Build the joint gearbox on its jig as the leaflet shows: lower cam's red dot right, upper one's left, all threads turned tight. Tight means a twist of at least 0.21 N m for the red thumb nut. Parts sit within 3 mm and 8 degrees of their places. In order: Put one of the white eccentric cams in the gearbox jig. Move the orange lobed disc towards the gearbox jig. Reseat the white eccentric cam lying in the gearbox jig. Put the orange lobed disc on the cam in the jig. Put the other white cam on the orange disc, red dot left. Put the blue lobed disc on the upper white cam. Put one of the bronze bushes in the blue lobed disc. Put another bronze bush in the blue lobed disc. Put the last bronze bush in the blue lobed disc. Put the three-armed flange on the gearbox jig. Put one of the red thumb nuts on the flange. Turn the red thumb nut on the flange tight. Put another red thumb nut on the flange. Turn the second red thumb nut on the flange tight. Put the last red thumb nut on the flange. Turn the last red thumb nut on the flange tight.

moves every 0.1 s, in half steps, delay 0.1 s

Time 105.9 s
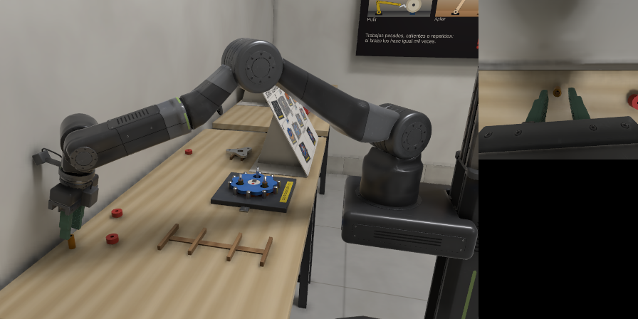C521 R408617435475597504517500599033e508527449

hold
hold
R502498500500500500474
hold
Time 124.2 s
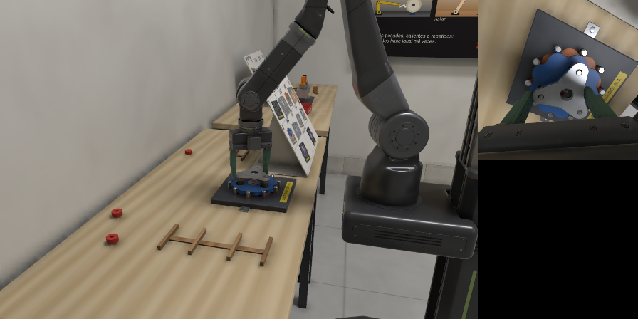C521 R508611505499600500596501526083e554474487

R502508500
R502508500
R502506500
hold
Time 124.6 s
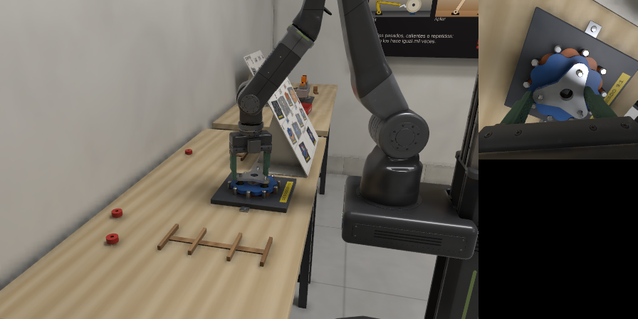C521 R508613505499600500596501526083e552475487

hold
R502502500500500500510
hold
hold
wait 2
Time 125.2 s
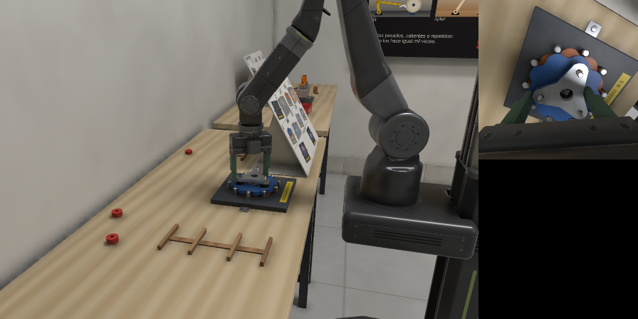C521 R509614505500600500596500526092e552475487

hold
R500486500
R500464500
R494444496500498500500
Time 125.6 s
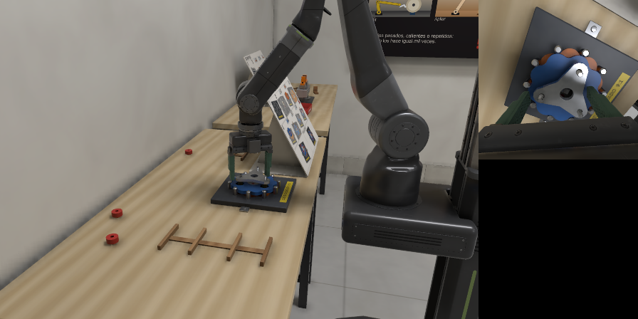C521 R508612505500600500596501526093e552475487

R484434492500492500497
R458444483502484500500
R430470473500474500500
R409492466500468500488
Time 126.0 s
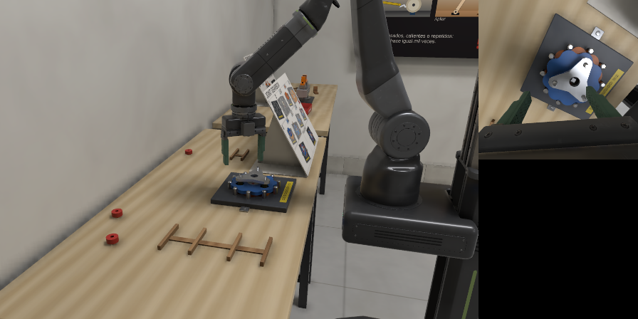C521 R502600502499600500594501535090e561471485

R405498464500466500500
R405498462500466500494
R405500464500466500500
R407500464500464502494
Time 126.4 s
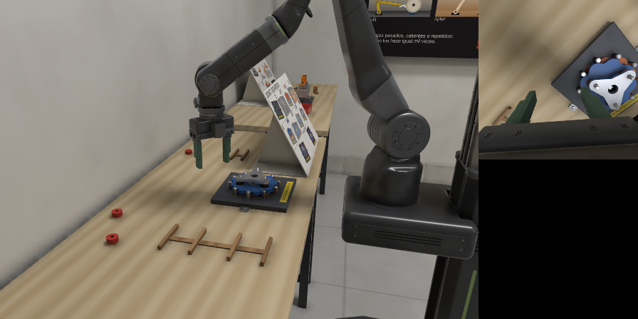C521 R480599494500600500582500558072e549477482

R407498464500464502500
R407498462500466500494
R407500464500466500500
R407500464500466502495
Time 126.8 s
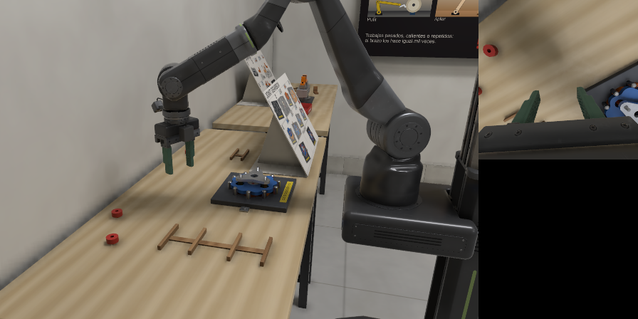C521 R459600486500600501563499578060e536485478

R407498464498466502500
R407500464498466500494
R407502466500466500500
R415516465500468502496
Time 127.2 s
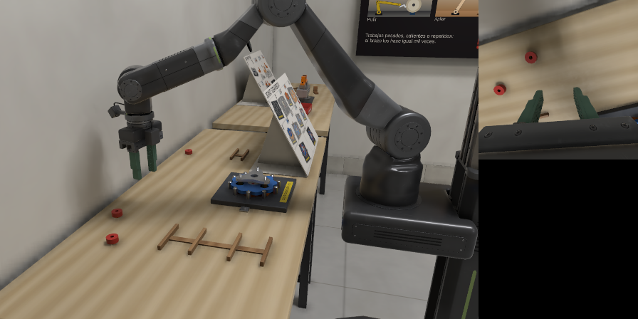C521 R438600477501600500541500591049e523497473

R427536471500472502500
R446556481500480502500
R468570489500488502500
R488566496
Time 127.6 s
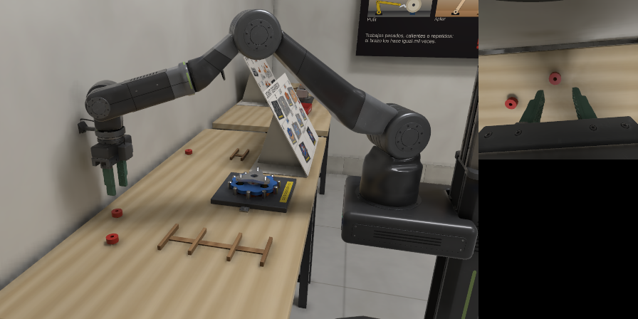C521 R424609471500600500523499597045e510513469

R498550500
R504530502
hold
R502500500
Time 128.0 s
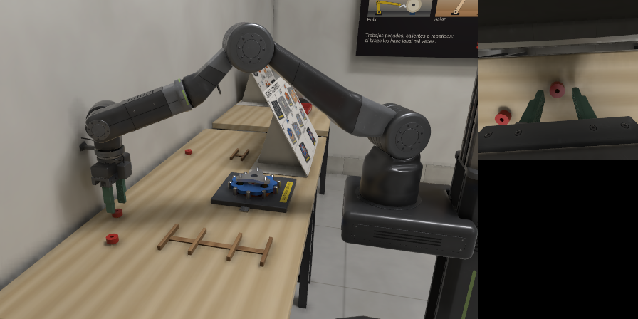C521 R423619471500600501522500598045e507520469

hold
R502498500500498500500
hold
hold
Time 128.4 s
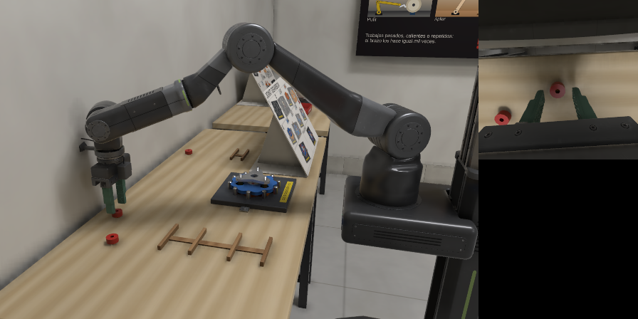C521 R423619471500600501521500598045e506520468

R502510502
R500522500498500500500
R500524500
R500518500
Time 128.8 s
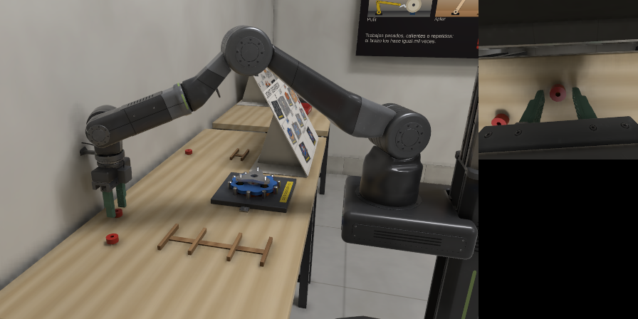C521 R422623471500600500521500598045e506522468

R504510500
hold
hold
R502498502500500500474
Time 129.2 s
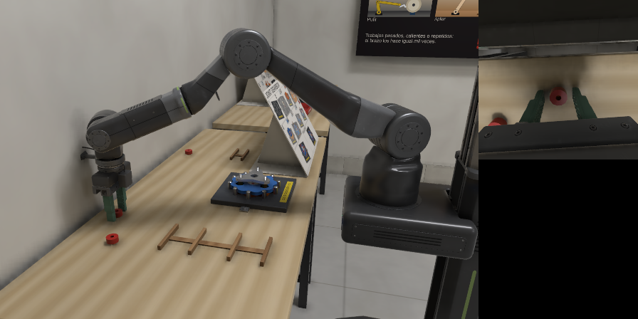C521 R423625471500600500521500598045e505523468

hold
hold
hold
hold
hold
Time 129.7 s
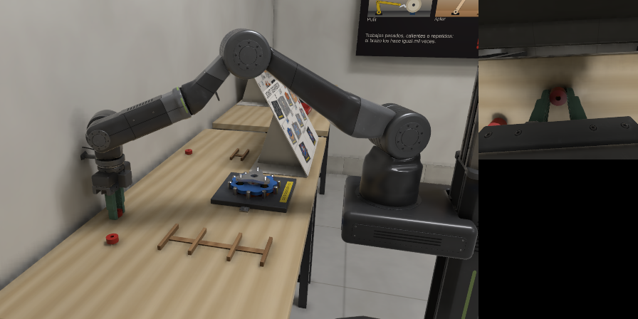C521 R422625471500600500521500598027e505523468

hold
R502498500500500500490
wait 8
R504496502
hold
hold
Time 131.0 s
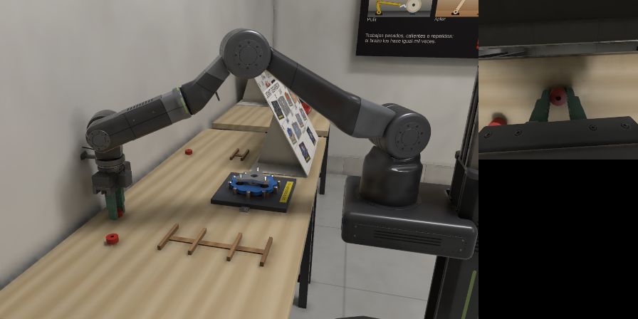C521 R423625471500600500521500598026e505523468

R502498502
hold
R502494502
R502476502
R502452502
R504432502500498500500
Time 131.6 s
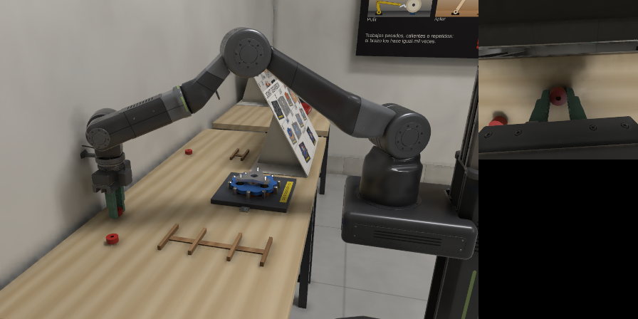C521 R423623471500600500521500598026e505522468

R510422504500494500500
R528422512500480500500
R550430521500462500500
R571452529500444500500
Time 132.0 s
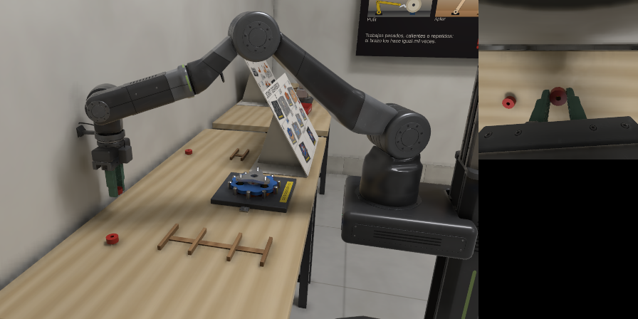C521 R425607472500600500514500599026e511512470

R587476537500430500500
R595490540500424500500
R599496540500422498500
R599498540502420498500
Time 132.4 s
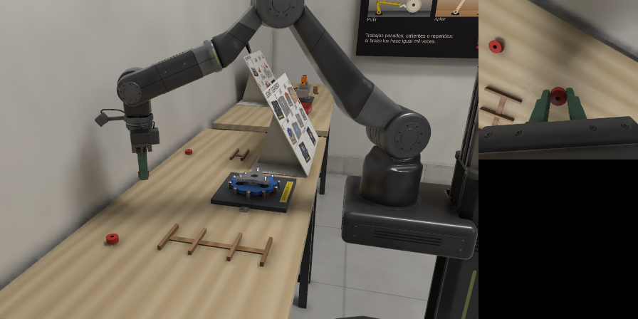C521 R443601479499600499465500594026e524496474

R599498540502420500500
R599498540500420500500
R599498540500420498500
R597498540502420498500
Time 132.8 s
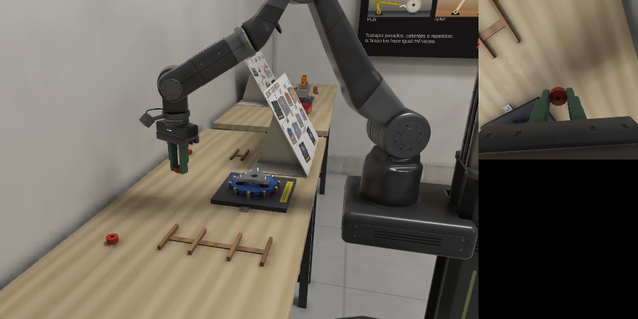C521 R464601488500600499417500556026e536485479

R597498538502420500500
R599498538500420500500
R599500540500420500500
R591506538502426498500
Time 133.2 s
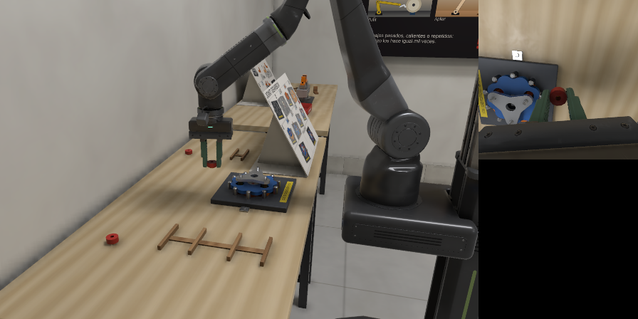C521 R485601497500600500400500499026e549476483

R579514531502436498500
R550524519500460500500
R522530508500482500500
R506520502
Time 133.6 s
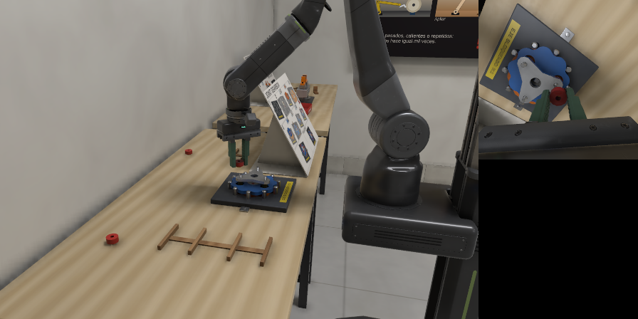C521 R501604504500600500411500455026e556473486

hold
hold
R502500500
R500504498
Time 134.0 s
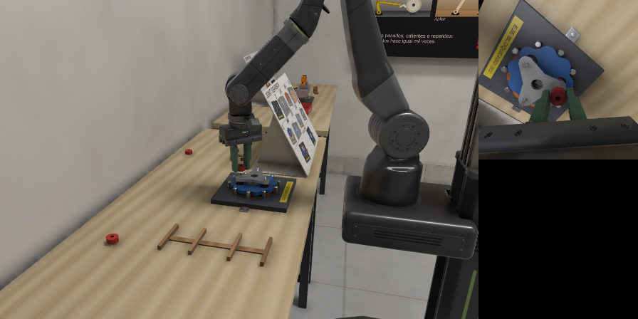C521 R502607504500600500412500452026e554474486

R500508498
R502510498
R502510500
R500510500
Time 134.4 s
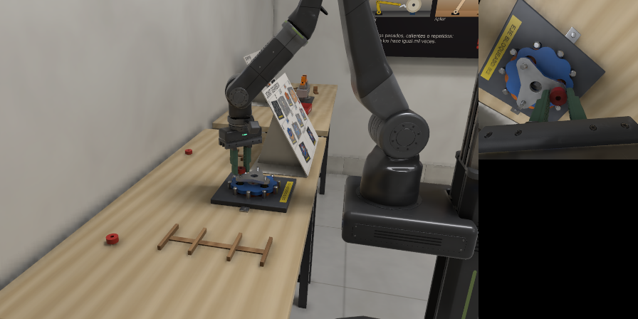C521 R502609503500600500412500452026e553475486

R502510500
R502506500
hold
hold
